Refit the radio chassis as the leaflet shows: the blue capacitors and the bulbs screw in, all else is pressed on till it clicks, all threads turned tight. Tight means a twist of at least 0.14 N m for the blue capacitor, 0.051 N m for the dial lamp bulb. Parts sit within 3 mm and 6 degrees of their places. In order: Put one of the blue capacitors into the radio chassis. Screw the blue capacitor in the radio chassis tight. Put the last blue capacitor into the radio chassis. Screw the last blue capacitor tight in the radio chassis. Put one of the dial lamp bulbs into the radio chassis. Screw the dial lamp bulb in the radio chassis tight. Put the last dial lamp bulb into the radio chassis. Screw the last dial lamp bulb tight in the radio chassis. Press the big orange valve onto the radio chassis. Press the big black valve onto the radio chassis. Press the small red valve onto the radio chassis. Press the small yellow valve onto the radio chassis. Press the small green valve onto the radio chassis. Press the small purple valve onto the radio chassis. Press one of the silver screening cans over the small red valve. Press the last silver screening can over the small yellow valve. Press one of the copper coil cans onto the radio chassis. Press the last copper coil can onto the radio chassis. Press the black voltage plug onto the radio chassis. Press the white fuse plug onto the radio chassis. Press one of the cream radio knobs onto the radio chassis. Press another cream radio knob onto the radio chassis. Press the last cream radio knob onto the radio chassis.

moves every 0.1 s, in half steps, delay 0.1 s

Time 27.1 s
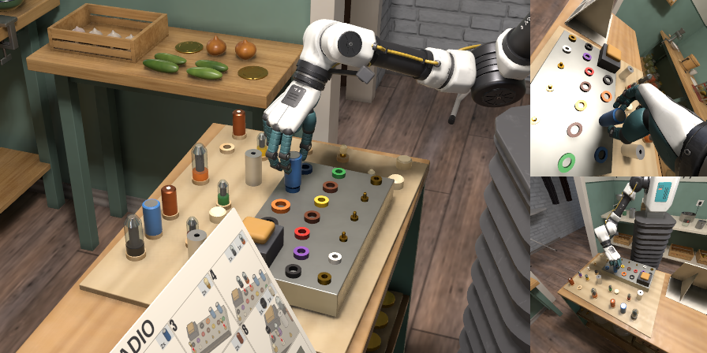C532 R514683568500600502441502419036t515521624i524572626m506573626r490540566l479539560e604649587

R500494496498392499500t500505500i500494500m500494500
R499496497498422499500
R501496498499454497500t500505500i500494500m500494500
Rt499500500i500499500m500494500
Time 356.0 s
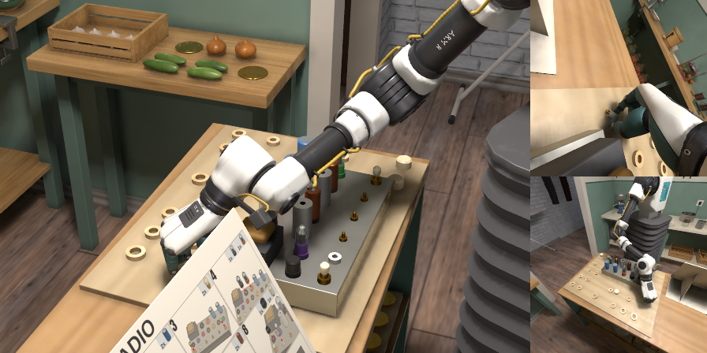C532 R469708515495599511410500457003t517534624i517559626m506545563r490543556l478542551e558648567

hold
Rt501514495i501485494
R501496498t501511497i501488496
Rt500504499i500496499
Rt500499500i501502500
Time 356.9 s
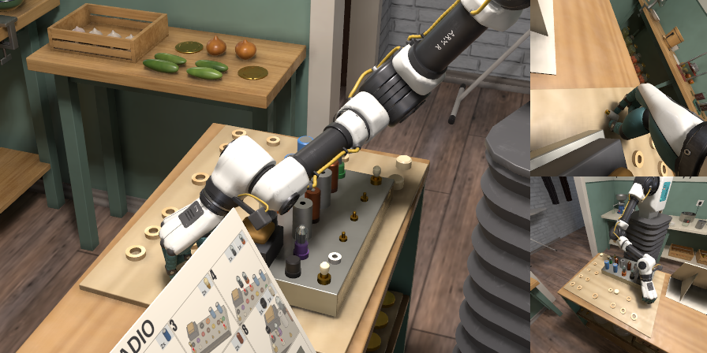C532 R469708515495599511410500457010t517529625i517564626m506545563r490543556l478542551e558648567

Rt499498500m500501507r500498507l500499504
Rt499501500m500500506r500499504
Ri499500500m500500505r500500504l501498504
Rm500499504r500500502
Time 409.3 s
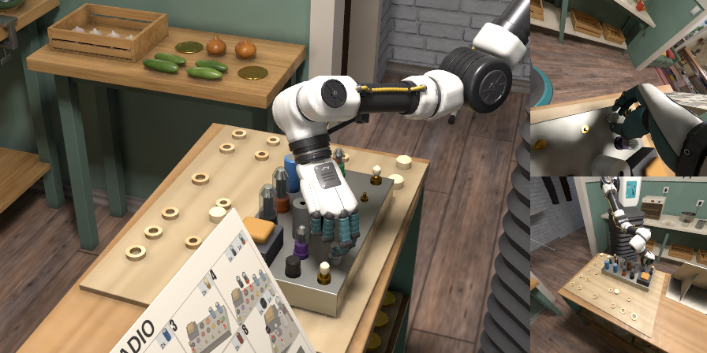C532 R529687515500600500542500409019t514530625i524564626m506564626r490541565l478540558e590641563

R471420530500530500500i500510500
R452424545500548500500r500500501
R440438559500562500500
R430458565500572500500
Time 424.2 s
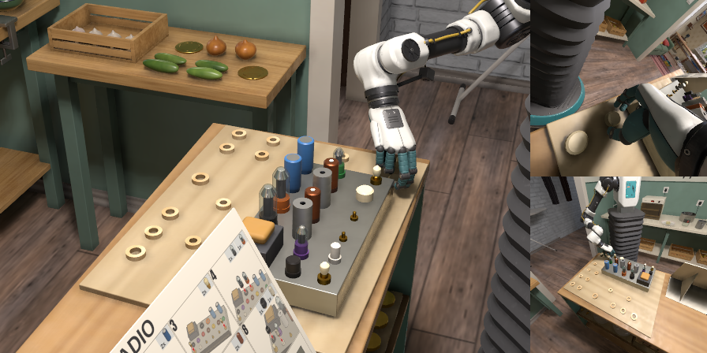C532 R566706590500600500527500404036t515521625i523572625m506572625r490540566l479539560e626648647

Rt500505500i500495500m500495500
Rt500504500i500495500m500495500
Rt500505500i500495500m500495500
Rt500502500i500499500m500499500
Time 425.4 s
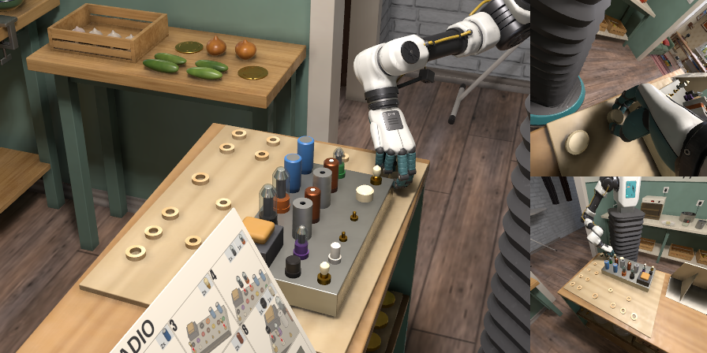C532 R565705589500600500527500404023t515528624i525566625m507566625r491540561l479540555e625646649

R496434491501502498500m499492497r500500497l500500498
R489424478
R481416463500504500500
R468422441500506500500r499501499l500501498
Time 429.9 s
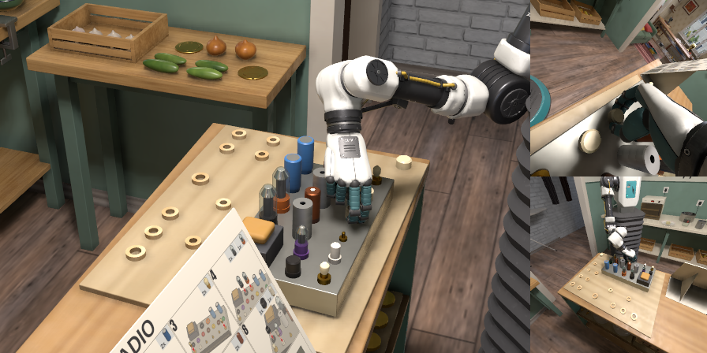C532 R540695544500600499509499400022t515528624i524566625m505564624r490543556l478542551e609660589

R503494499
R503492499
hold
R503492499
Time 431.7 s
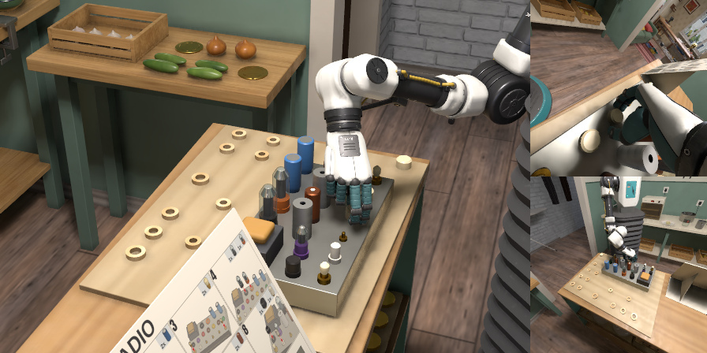C532 R540694544500600499510499400039t515519624i524574625m506574625r490540563l478540556e609660589

R504464505500504500500r500500502
R509452514500510500500t500499500i500501500m500501500
R518444530500522500500r500500502l500500502
R526446550500534500500i500501500
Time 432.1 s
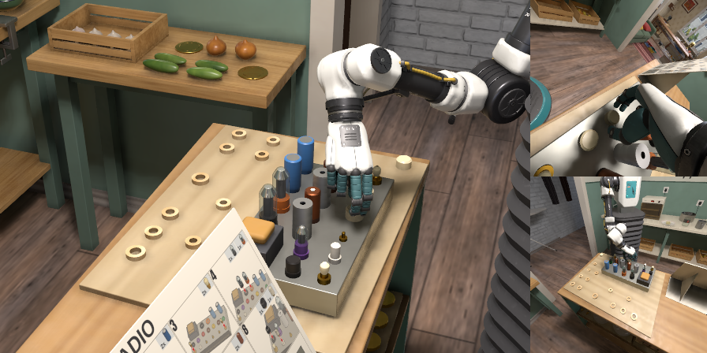C532 R541688545500600499507499400038t515520624i524574625m506574625r490541565l478540558e609660591

R539458572501550498500
R545474586501560498500
R553490595501566498500
R553500595502568501500
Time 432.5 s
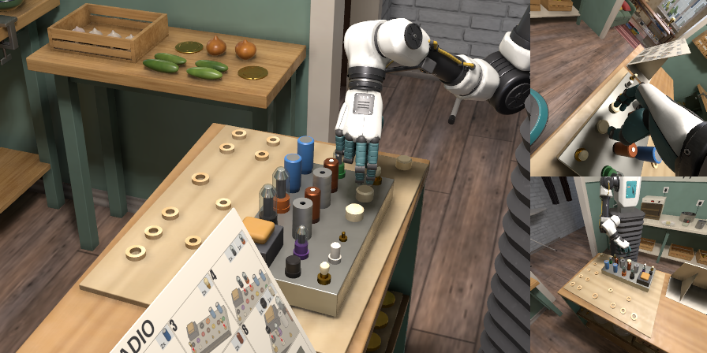C532 R547680558500600499476499403040t515519624i524575625m506575625r490541566l478540559e618662607

R553510595502570501500
R551518594500570500500
R549522593500568500500
R548526595500568500500
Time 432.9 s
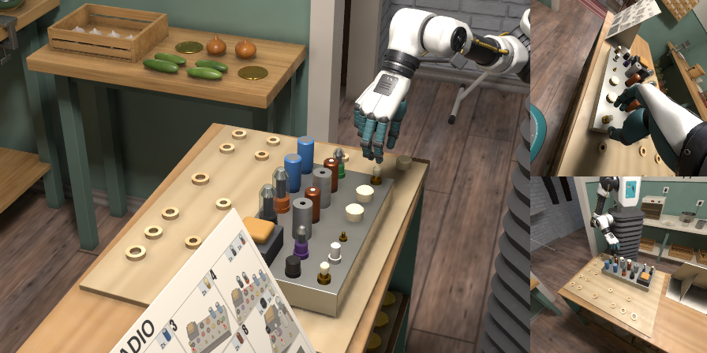C532 R558683579500600499431499428040t515519624i524575625m506575625r490541566l478540559e641653640

R549530593503566499500
R548534590503564499500
R543540583503560499500
R535542572502552501500
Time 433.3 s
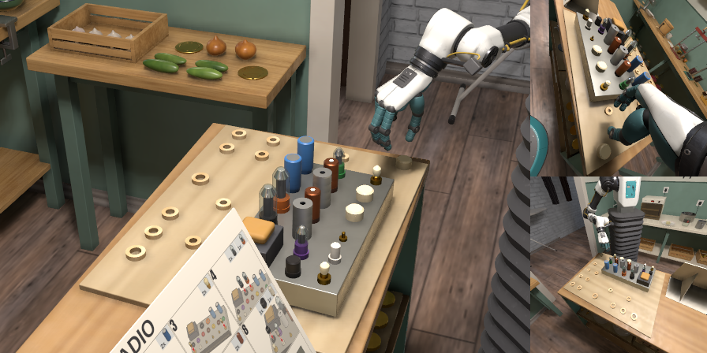C532 R567688597500600500407500464040t515519624i524575625m506575625r490541566l478540559e656639654

R526544554502540501500
R519542537502528501500
R511536519501518498500
R504526509
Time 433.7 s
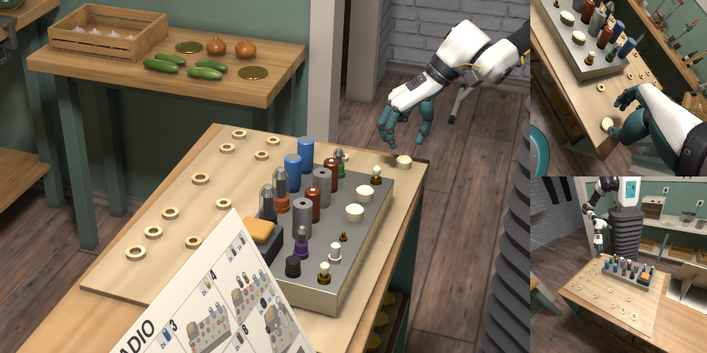C532 R572696607499600500401499486040t515519624i524575625m506575625r490541566l478540559e663637654

R500512500
hold
hold
hold
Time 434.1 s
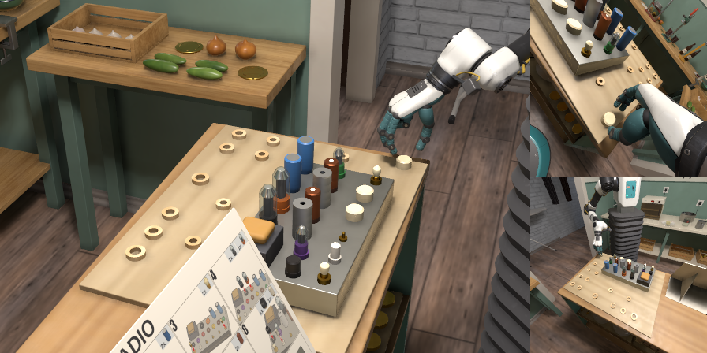C532 R573699608500600500400500490040t515519624i524575625m506575625r490541566l478540559e664638652

hold
hold
R496498495
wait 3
R497506496
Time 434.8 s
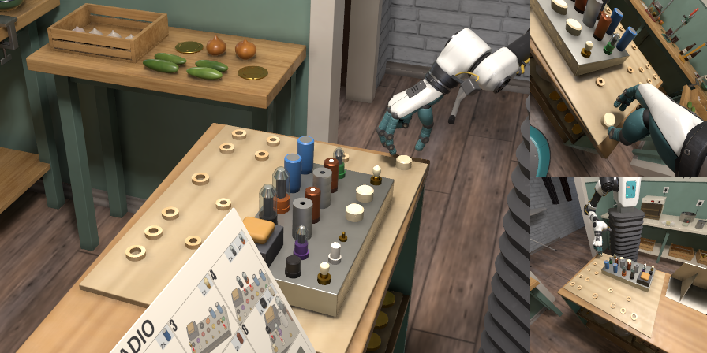C532 R572699608500600500400500490040t515519624i524575625m506575625r490541566l478540559e664638652

R497512496
R497520496
R497524496502502501500
R497526496
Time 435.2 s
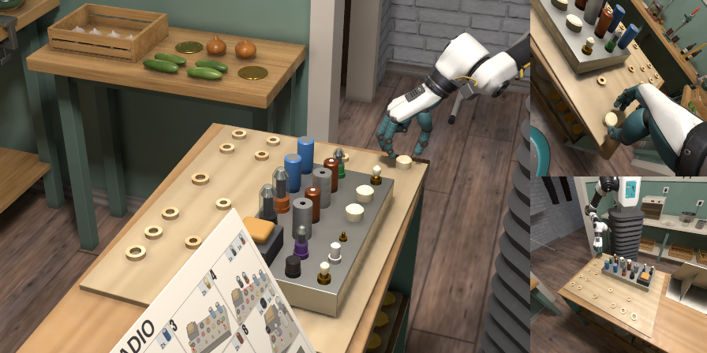C532 R572702608500600500400500490040t515519624i524575625m506575625r490541566l478540559e665640650

R499524497t500505500i500495500m500496500
R499518497
R499512497i500495500m500496500
R499506497t500503500i500495500m500496500
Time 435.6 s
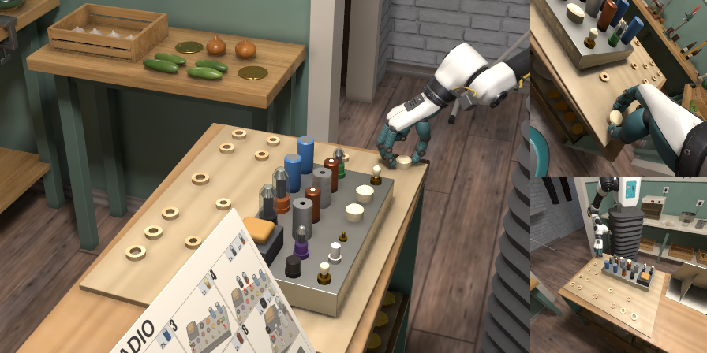C532 R572707608500600501400500491032t515523624i524570625m506571625r490541566l478540559e667643645

Rt500503500i500495500m500496500
R499498497t500503500i500495500m500496500
Rt500499500m500496500
Rt500503500m500499500
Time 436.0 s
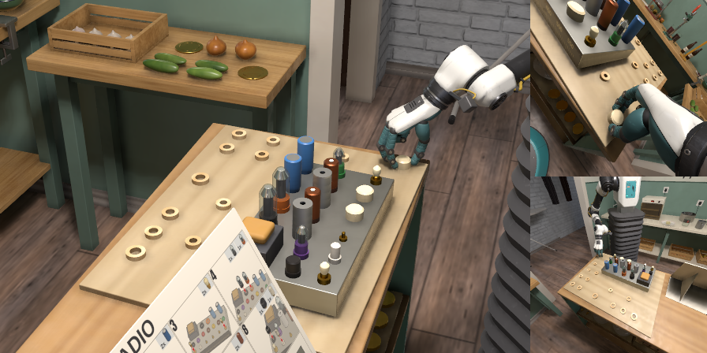C532 R572708608500600501400500491027t515524624i524565626m506567625r490541566l478540559e667644644

Rt501510498i499496499m500497499r500500498l501500499
Rt502518496i499494498m500495498r500500497l501500497
R499494497t502518495i499492497m499494497
R499486497t502518495i499490497m499492497r500500497
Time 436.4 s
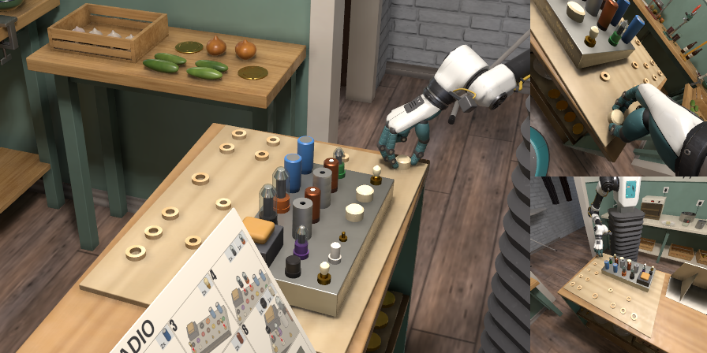C532 R572708608500600501400500491024t515527624i524565625m506567625r490541564l479540557e667644644

R499474497r500500497l501500498
R498462495500498500500t501516496l501501498
R495450488500494500500r500500497l500501498
R490438477500488500500l500500498
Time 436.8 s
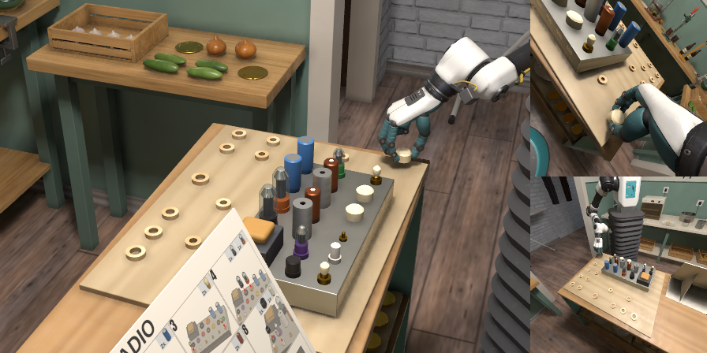C532 R572702608500600500401500490023t515527624i524564625m506566625r490541561l479540555e666642647

R483432460500476500500r500500497l500500498
R472432441500464500500
R462440422500452500500
R453450404500444500500r499501498l500501498
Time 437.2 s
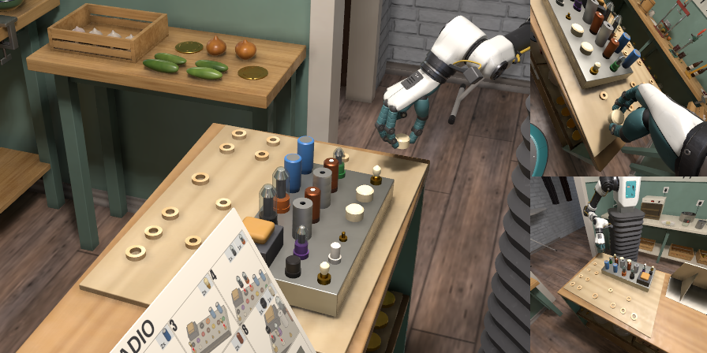C532 R568690600499600500404499472023t514527624i524564625m506566625r491541558l479540553e659640652

R451460394501436498500
R449468388501434498500
R449476390500432500500
R449482390498432499500t503517495r500502499l500501500
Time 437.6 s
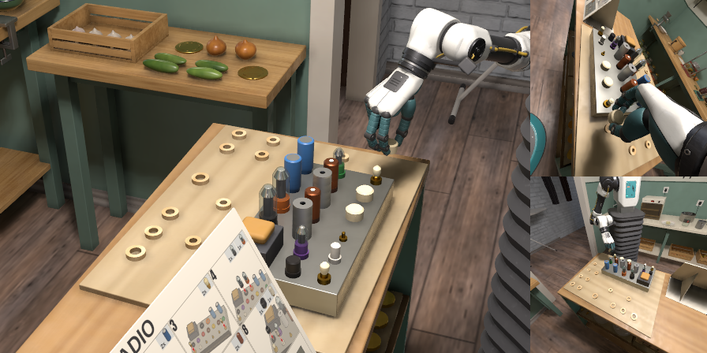C532 R557683577500600501428500431023t514527624i524564625m506566625r490541557l478541551e641659628

R449486390498432499500
R449490390498432499500
R449492390500434500500
R449496393500434500500
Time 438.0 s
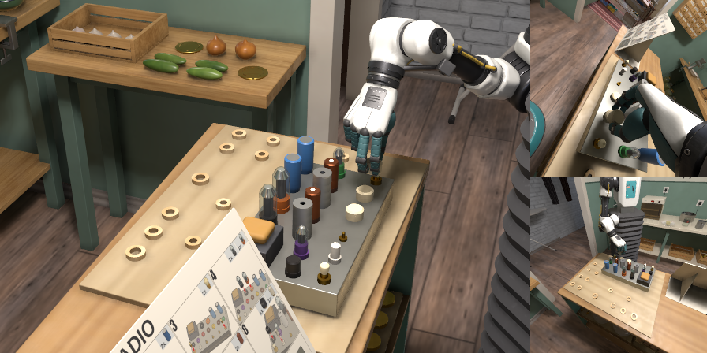C532 R547681556500600500466500406023t515527624i524564625m506566625r490543556l478542551e622663602

R454498397499438502500
R458502406499442502500
R466506417499448502500
R470510428500456500500
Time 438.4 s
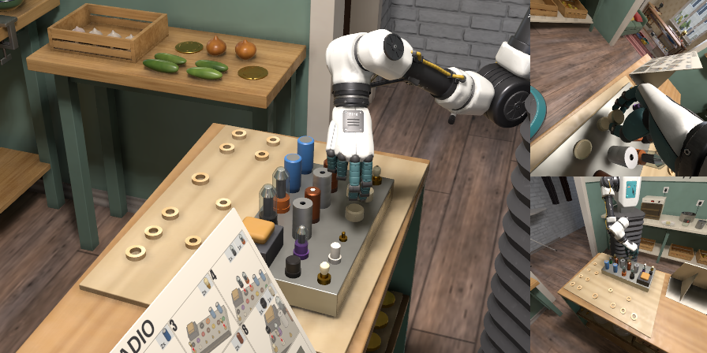C532 R539682538500600500505500400023t515527624i524564625m506566625r490543556l478542551e606658582

R476516442500464500500
R482520457499474502500
R490522472499482502500
R495520484
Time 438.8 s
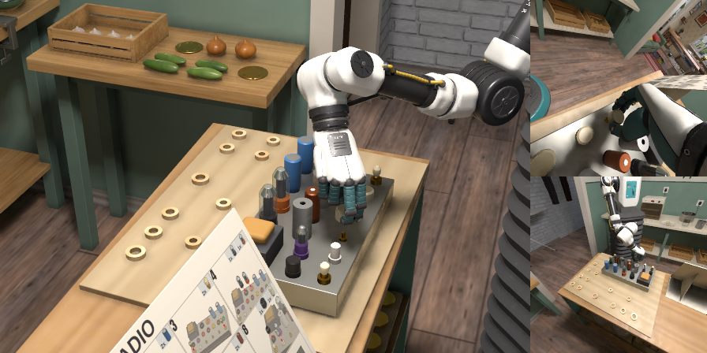C532 R534686529500600500525500403023t515527624i524564625m506566625r490543556l478542551e599652574

R499512493500496500500
hold
R503498499
R503498499499500502500
hold
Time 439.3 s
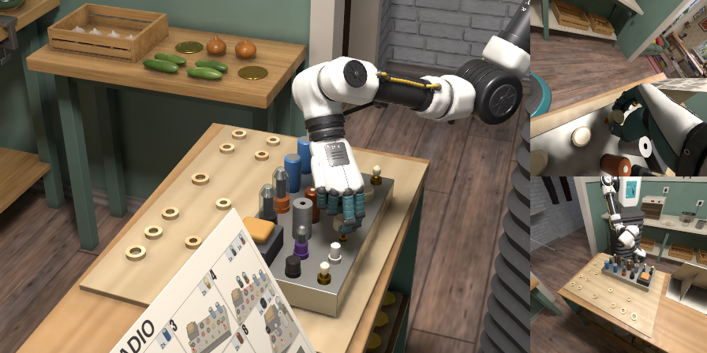C532 R534688528500600500527500404023t515527624i524564625m506566625r490543556l478542551e598651573

hold
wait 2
R504496500
hold
R504496500
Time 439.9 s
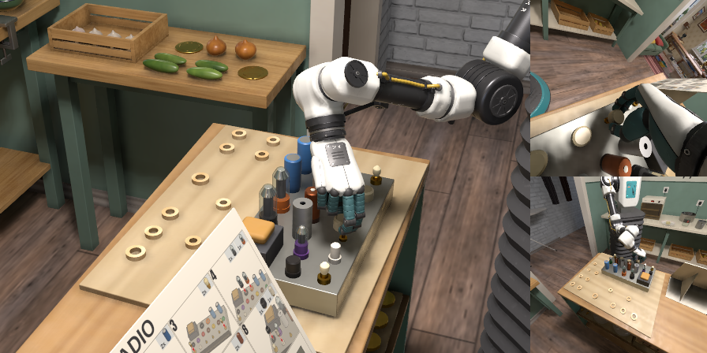C532 R534688528500600500527500404023t515527624i524564625m506566625r490543556l478542551e599652573

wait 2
R505504503t502520494i498489497m500491497
R507512504t503527491i498486496m500488496
R507516504501500498500t503528490i498485495
R504514502m500487495
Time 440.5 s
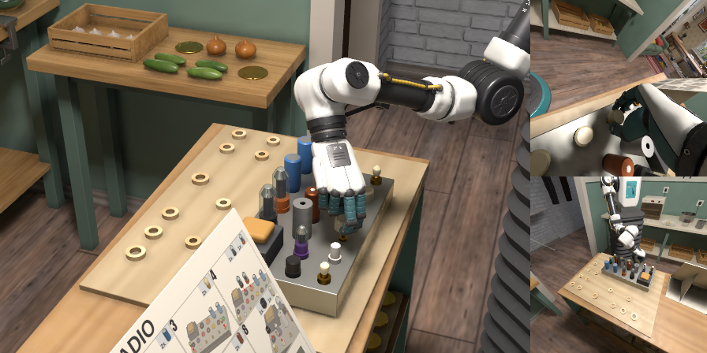C532 R535690529500600500527500404022t515527624i524564625m506566625r490543556l478542551e600652574

R502512501i497485495
R501512498
R503514499
R503512499
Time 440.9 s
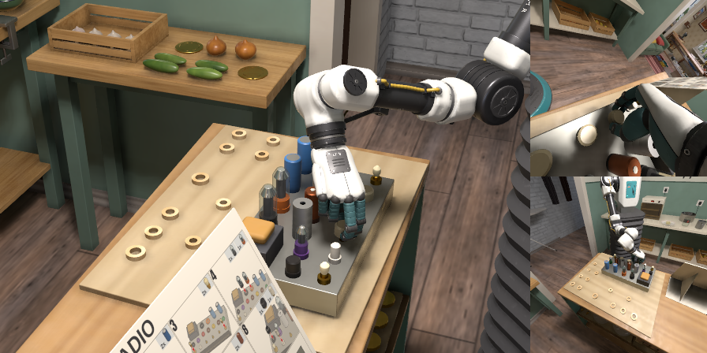C532 R535693529501600500527500404022t514528624i524564625m507566625r490543556l478542551e599652574

R503510499
R503514499
R503518499
R503522499
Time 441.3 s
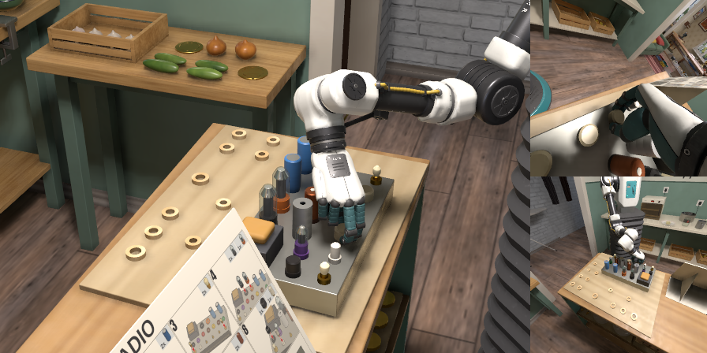C532 R535694529500600499527499404022t514528624i524564625m507566625r490543556l478542551e599652574

R503522499
hold
R504520502
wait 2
R502512501
R502506501
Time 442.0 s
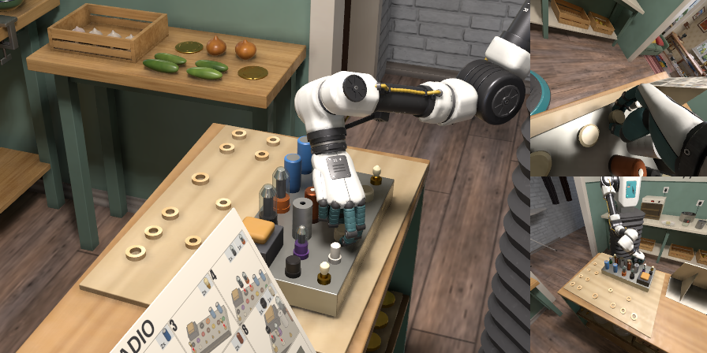C532 R535695528500600499527499404021t515527624i523563625m506565624r490543556l478542551e599652574

R502500501
R502496501
R504494502
R504492500
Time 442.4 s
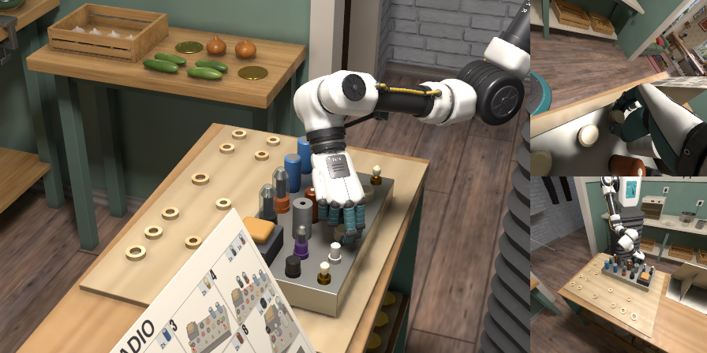C532 R535695529501600500527499404022t515527624i523563625m506565625r490543556l478542551e599652574

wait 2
R503494499
Rt502521493i499489496m499490496
R503496499t501507498i500496499m500496499
Rt500499500i500501500m500501500
Rt500497500i499503500m501503500
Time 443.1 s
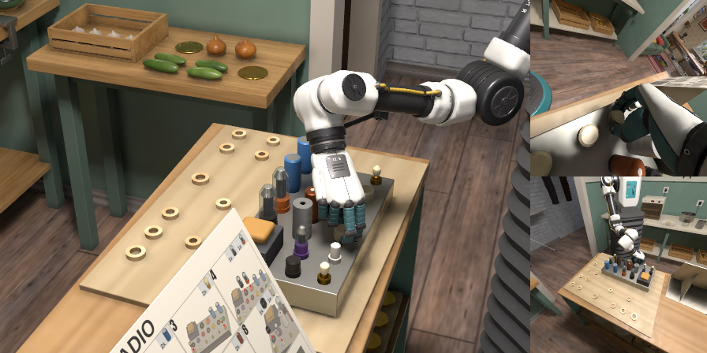C532 R535694529501600500527499404023t515526624i524564625m506566625r490543556l478542551e600652574

Rt500496500i499505500m500505500
Rt500493500i500509500m500508500r500498504l501498503
Rt500495500r500499504l500499503
Rt501498500i500504500m500502500r500498507l500499504
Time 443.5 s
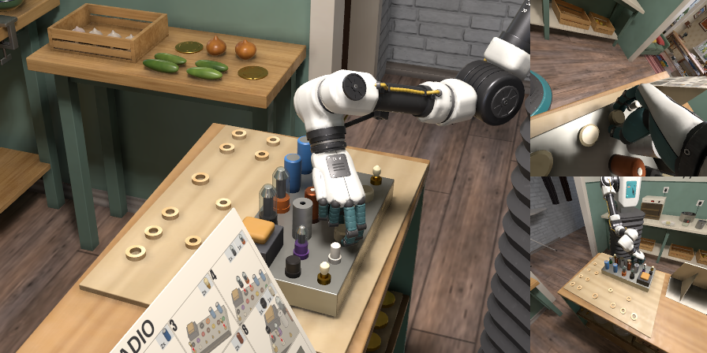C532 R535694529501600500527500404038t514520624i524573625m506574625r490541559l478541553e600652574

R503494499i500501500r500500504l500499502
R503488499r500500503l501497504
R503478499r500500502l501498503
R503464499r500500502l501500504
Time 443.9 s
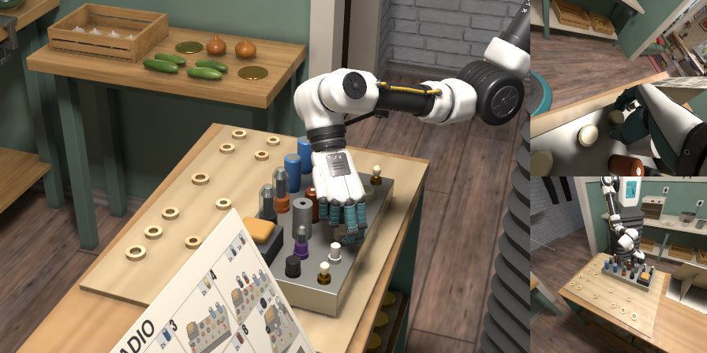C532 R535693529500600500527500404038t515520624i523574625m506573625r490541563l479538557e600652574

R503450499r500500502l500500502
R503436499l500500501
R503426499r500499501
R503428499
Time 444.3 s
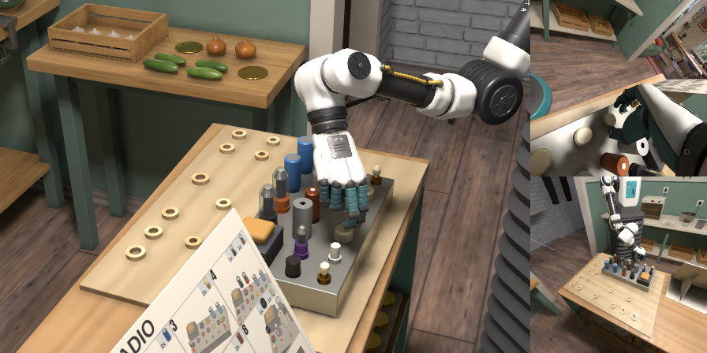C532 R535682529500600500527500404038t515520624i523574625m506573625r490541565l479539559e598651573

R503436499
R503456499
R501468498
hold
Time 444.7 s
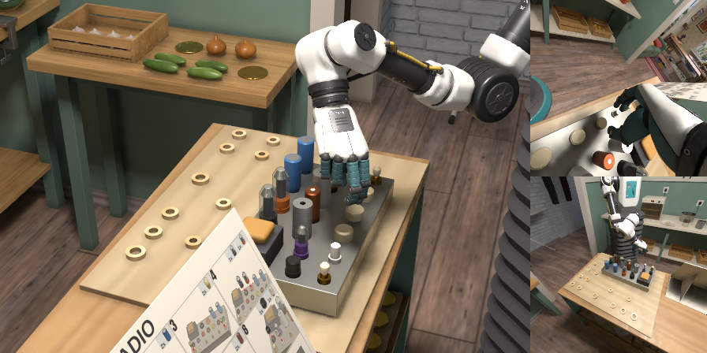C532 R535673529500600500527500404038t515520624i523574625m506573625r490540566l479539559e596650572

R503490499
hold
hold
R503498499
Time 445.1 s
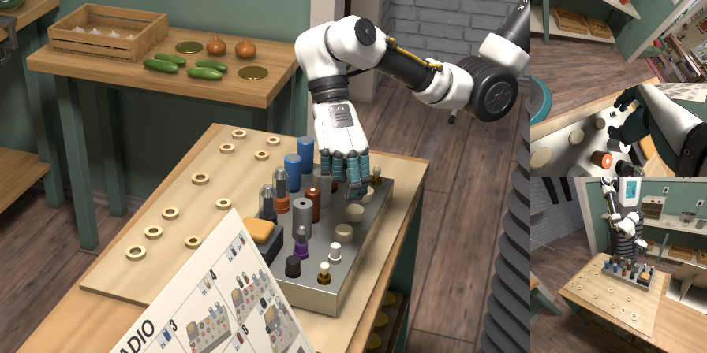C532 R535672529500600500527500404038t515520624i523574625m506573625r490540566l479539559e596649572

hold
hold
hold
hold
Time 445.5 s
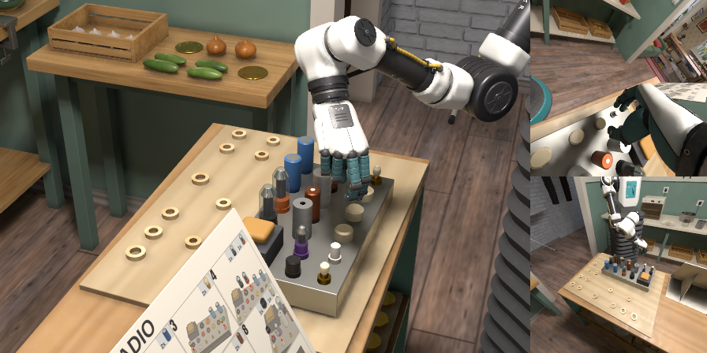C532 R535672529501600500527500404038t515520624i523574625m506573625r490540566l479539559e596649572

hold
hold
hold
hold
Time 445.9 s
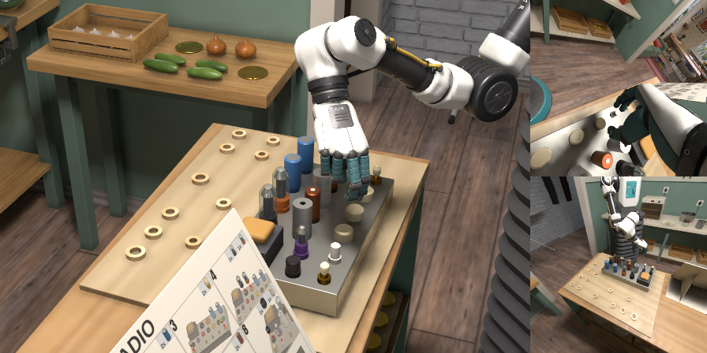C532 R535672529501600500527500404038t515520624i523574625m506573625r490540566l479539559e596649572

done
